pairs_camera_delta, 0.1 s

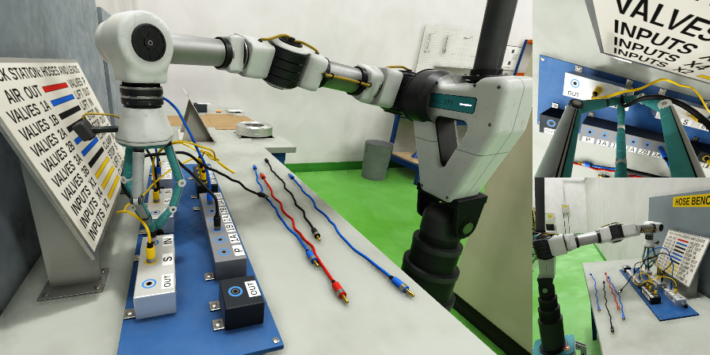R -200 81 514, -6 94 34, -5 -35 94, 5, tips 0 -8 198, 10 6 199, -7 3 199. Base. Camera 354, 6 -94 -35

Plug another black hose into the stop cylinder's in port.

position x=+0 y=+10 z=+4 rotation rx=+0.2 ry=+0.1 rz=-0.4 grip=-5 thumb thumb_x=+0 thumb_y=+5 thumb_z=-1 index index_x=-8 index_y=-5 index_z=-3 middle middle_x=+8 middle_y=-4 middle_z=-3 | base forward=+0 left=+0 turn_left=+0.0
